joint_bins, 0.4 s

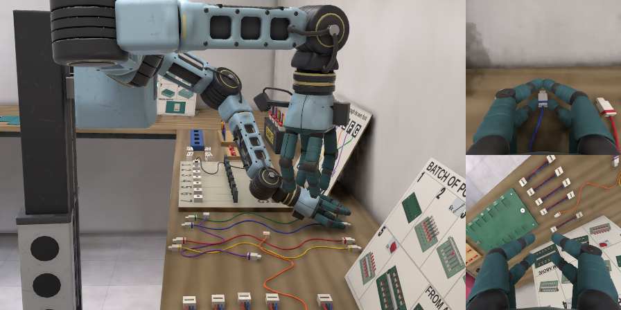R joints 61 110 -58 117 101 -90 -41, 323 -475 283, 0 0 -100, 63 78 0, 23, tips 19 -20 131, 19 20 131, -19 20 131, -19 -20 131. L joints 67 12 -126 72 -14 -56 -141, 604 39 28, 91 -15 -39, -16 -99 0, 0, tips 18 6 130, 19 -7 131, -19 -14 131, -19 14 131. Torso joints 761. Base. Camera 61 -1213 509, 19 95 -24, 98 -19 3

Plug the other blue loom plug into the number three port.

128 128 128 130 128 129 129 53 128 128 128 128 128 128 128 128 128 128 128 128 147 158 150 171 159 142 140 13 128 134 130 128 121 130 128 127 130 128 130 130 128 128 128 128
